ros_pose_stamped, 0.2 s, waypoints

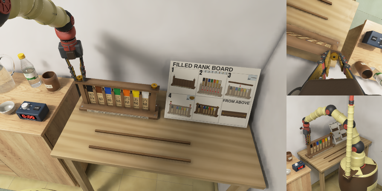R 699 105 990, -1 0 -100, -35 94 0, 28. Base. Camera 21 -310 1605, 69 10 -72, 15 -99 0
pose: {position: {x: 0.6994, y: 0.1046, z: 0.9897}, orientation: {x: 0.179, y: -0.984, z: 0.000, w: 0.004}}
gripper: {position: 0.0276}
base: {forward: 0.0000, left: 0.0000, turn_left: 0.000}

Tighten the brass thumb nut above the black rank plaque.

pose: {position: {x: 0.6997, y: 0.1045, z: 0.9890}, orientation: {x: 0.181, y: -0.983, z: -0.001, w: 0.004}}
gripper: {position: 0.0358}
base: {forward: -0.0002, left: -0.0006, turn_left: 0.001}
